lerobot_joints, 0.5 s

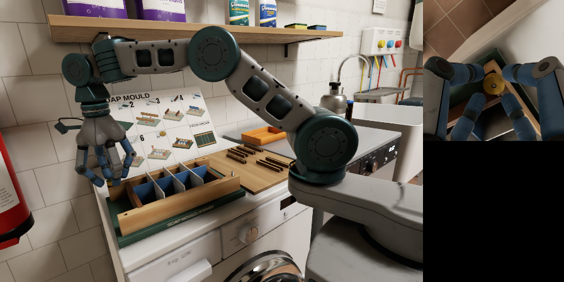R joints -11 -32 42 57 2 82 126, 582 366 85, 0 -1 -100, 9 -100 1, 38, tips 0 -28 157, 28 0 157, 0 28 157, -28 0 157. Torso joints 521. Base. Camera 7 466 327, 76 -57 -30, -61 -79 -7
{"j1.pos": -11.2, "j2.pos": -32.1, "j3.pos": 41.9, "j4.pos": 56.6, "j5.pos": 1.8, "j6.pos": 81.6, "j7.pos": 126.1, "grip.pos": 23, "thumb_x.pos": 0.0, "thumb_y.pos": -28.4, "thumb_z.pos": 157.2, "index_x.pos": 28.3, "index_y.pos": 0.0, "index_z.pos": 157.1, "middle_x.pos": 0.0, "middle_y.pos": 28.2, "middle_z.pos": 157.1, "ring_x.pos": -28.0, "ring_y.pos": 0.0, "ring_z.pos": 157.0, "t1.pos": 520.8, "forward.pos": 0.0, "left.pos": 0.0, "turn_left.pos": 0.0}

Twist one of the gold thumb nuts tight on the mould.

{"j1.pos": -8.7, "j2.pos": -35.2, "j3.pos": 42.9, "j4.pos": 54.9, "j5.pos": 1.7, "j6.pos": 82.0, "j7.pos": 61.5, "grip.pos": 24, "thumb_x.pos": 0.0, "thumb_y.pos": -28.1, "thumb_z.pos": 157.0, "index_x.pos": 28.5, "index_y.pos": 0.0, "index_z.pos": 157.0, "middle_x.pos": 0.0, "middle_y.pos": 28.1, "middle_z.pos": 157.3, "ring_x.pos": -27.8, "ring_y.pos": 0.0, "ring_z.pos": 156.6, "t1.pos": 520.8, "forward.pos": 0.0, "left.pos": 0.0, "turn_left.pos": 0.0}
